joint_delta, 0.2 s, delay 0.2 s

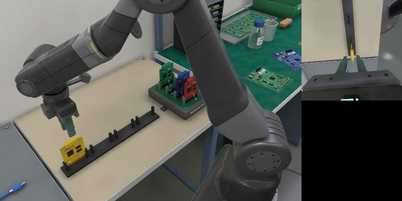R joints -26 37 82 0 61 -49, 547 165 164, 0 -1 -100, -97 25 0, 28. Torso joints 504. Camera 13 491 733, 45 -62 -64, -83 -55 -5

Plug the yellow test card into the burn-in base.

R494514496502487505500
